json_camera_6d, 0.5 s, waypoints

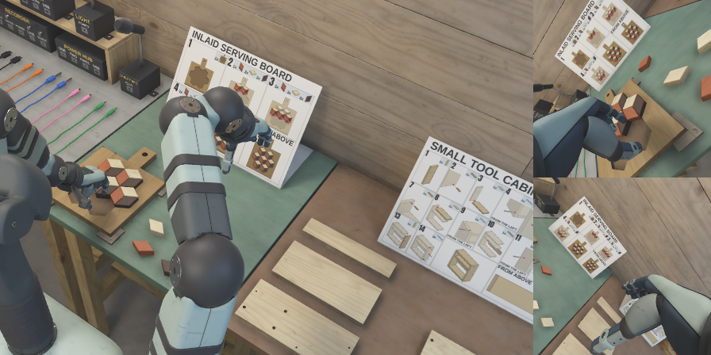R -46 -45 1032, -10 68 73, 53 -58 62, 81, tips 13 -10 103, 18 89 104, 3 90 105, -11 90 102. L -408 50 1344, -10 67 73, -49 61 -62, 24, tips 12 -14 105, 13 -64 105, 5 -37 62, -9 -34 55. Base. Camera 1145, 10 -67 -73
{"right": {"position": [-0.046, -0.045, 1.032], "rotation": [-0.843, -0.449, 0.295, 0.527, -0.585, 0.616], "gripper": 0.081, "thumb": [0.013, -0.010, 0.103], "index": [0.018, 0.089, 0.104], "middle": [0.003, 0.090, 0.105], "ring": [-0.011, 0.090, 0.102]}, "left": {"position": [-0.408, 0.050, 1.344], "rotation": [0.866, 0.421, -0.268, -0.489, 0.609, -0.625], "gripper": 0.024, "thumb": [0.012, -0.014, 0.105], "index": [0.013, -0.064, 0.105], "middle": [0.005, -0.037, 0.062], "ring": [-0.009, -0.034, 0.055]}, "base": [0.000, 0.000, 0.000]}

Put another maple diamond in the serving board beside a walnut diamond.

{"right": {"position": [-0.044, -0.044, 1.032], "rotation": [-0.843, -0.449, 0.295, 0.528, -0.586, 0.615], "gripper": 0.081, "thumb": [0.013, -0.010, 0.103], "index": [0.018, 0.089, 0.104], "middle": [0.003, 0.090, 0.105], "ring": [-0.011, 0.090, 0.102]}, "left": {"position": [-0.213, 0.124, 1.334], "rotation": [0.995, 0.049, 0.085, 0.021, 0.740, -0.673], "gripper": 0.024, "thumb": [0.012, -0.014, 0.105], "index": [0.013, -0.065, 0.105], "middle": [0.006, -0.037, 0.062], "ring": [-0.009, -0.034, 0.055]}, "base": [0.000, 0.000, 0.000]}
